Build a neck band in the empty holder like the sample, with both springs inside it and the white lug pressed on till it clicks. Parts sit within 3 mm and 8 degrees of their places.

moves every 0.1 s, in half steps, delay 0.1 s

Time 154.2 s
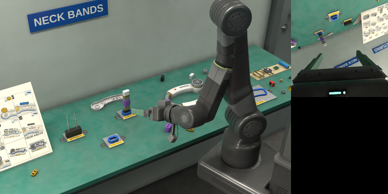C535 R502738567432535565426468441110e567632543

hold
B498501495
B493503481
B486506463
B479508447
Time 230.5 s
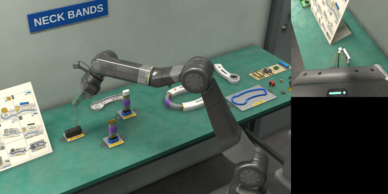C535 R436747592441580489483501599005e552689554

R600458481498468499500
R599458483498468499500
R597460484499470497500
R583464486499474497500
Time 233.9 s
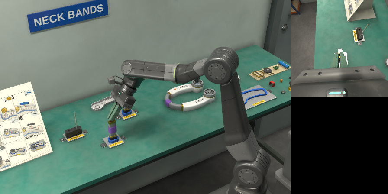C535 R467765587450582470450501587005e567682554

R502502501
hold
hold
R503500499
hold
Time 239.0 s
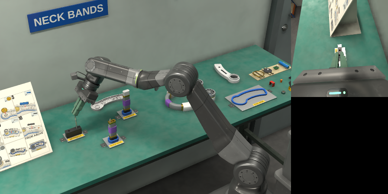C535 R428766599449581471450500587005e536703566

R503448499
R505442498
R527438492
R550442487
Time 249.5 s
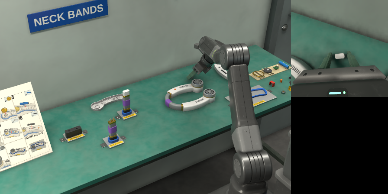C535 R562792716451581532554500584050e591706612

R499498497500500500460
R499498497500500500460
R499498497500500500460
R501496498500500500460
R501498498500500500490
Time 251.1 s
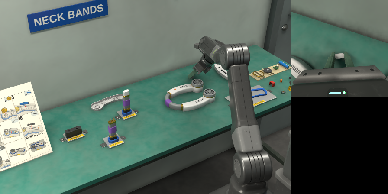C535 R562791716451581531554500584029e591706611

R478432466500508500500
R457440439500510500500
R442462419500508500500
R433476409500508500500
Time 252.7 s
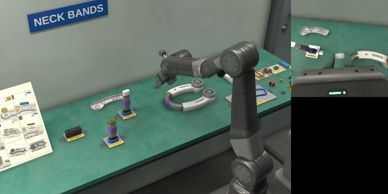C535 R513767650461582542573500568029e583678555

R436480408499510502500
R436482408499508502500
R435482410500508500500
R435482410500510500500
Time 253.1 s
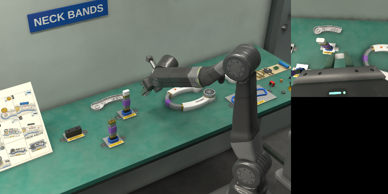C535 R499763631464582545578500563029e582677548

R435480410497510501500
R435482410497508501500
R435482410499508502500
R435482410499508502500
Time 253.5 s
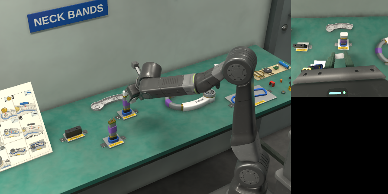C535 R487759614467582547581500558029e580677545

R439482412500508500500
R445484421500508500500
R452486435500506500500
R467494455497504501500
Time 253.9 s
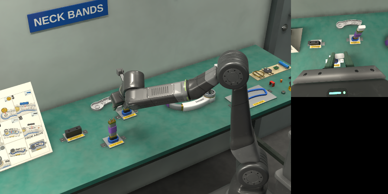C535 R472755594470582549585500552029e572679540

R480502471
R493508486500502500500
R500510496
R502506501
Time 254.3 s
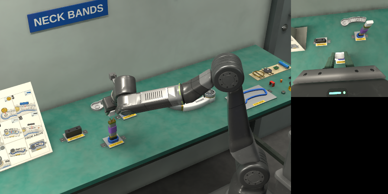C535 R468756588471582550586500551029e569680539

hold
hold
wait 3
R505498502
hold
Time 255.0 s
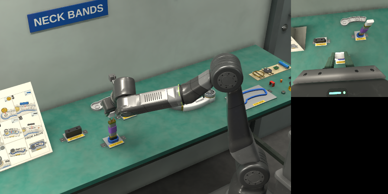C535 R468757588471582550586500551029e569680539

hold
hold
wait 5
R501512503500498500500
R500522504500496500500
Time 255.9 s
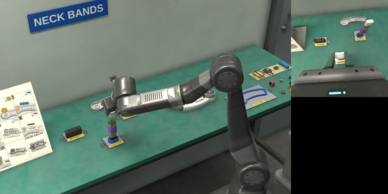C535 R468758589471582549586500551029e569680539

R501524503
R502520501
R502518501500502500500
R504514502500504500500
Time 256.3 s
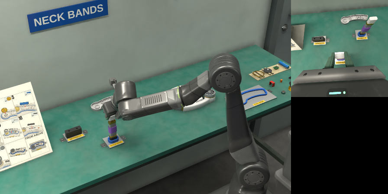C535 R468762589470582549585500552029e568680539

R502508501
hold
hold
hold
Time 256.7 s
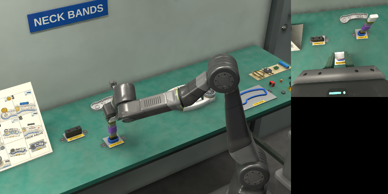C535 R468764589471582550586500550029e566681539

R502506501
R501516503
R501522503
R502528505
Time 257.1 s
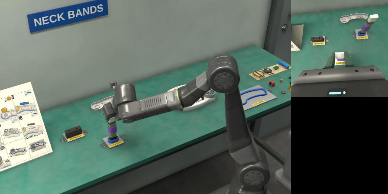C535 R467764589470581550586500551029e566681540

R500528504
R500526504
R501514503
R503502499
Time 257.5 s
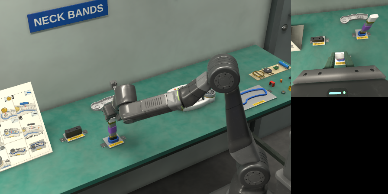C535 R468764589470581550586500551029e566681540

R503496499
R502490501
hold
R503492499
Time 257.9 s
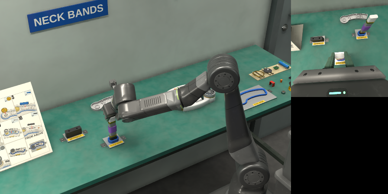C535 R468763589471582550586500550029e567681539

hold
hold
hold
R503498499497500501500
R503502499
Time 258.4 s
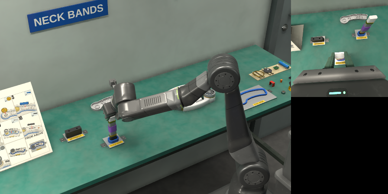C535 R468763589471582550586500550029e567681539

R503506499
R503508499500500500523
hold
hold
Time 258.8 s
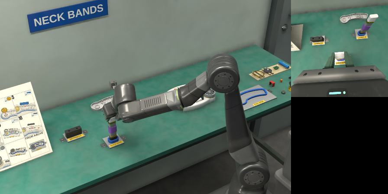C535 R468764589471582550586500550029e566681539

hold
hold
hold
R502496501
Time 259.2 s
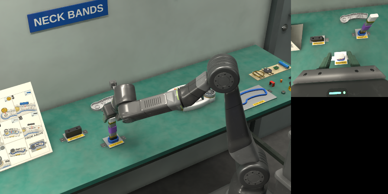C535 R468764589471582550586500550052e566681539

R503490499
R503480497
R505470493
R510456491
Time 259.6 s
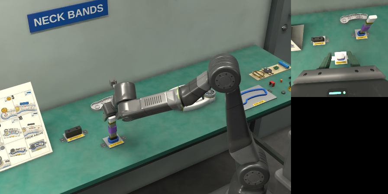C535 R468762589471582550586500550052e567681539

R518440488
R538434484
R559442476
R571454473
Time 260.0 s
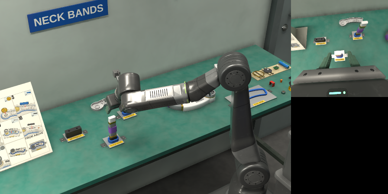C535 R475748585471582550586500550052e579677537

R570468476
R556480481
R541488487
R525494493
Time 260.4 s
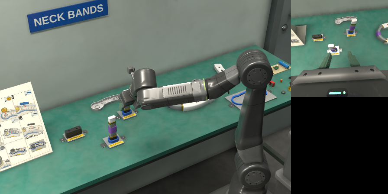C535 R487743580471582550586500550052e592675536

hold
hold
hold
hold
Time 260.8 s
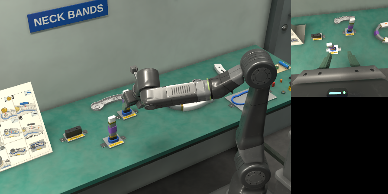C535 R488743580471582550586500550052e593675536

hold
R500498500
hold
hold
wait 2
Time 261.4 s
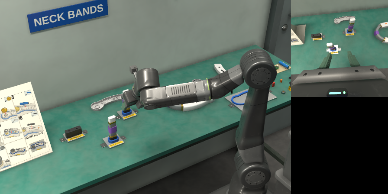C535 R488743580471582550586500550052e593675536

hold
hold
hold
hold
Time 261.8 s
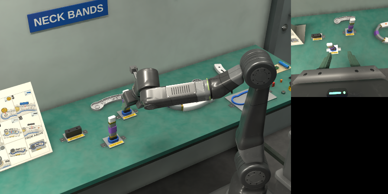C535 R488743580471582550586500550052e593675536

hold
hold
hold
hold
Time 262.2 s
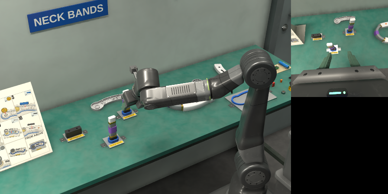C535 R488743580471582550586500550052e593675536

done
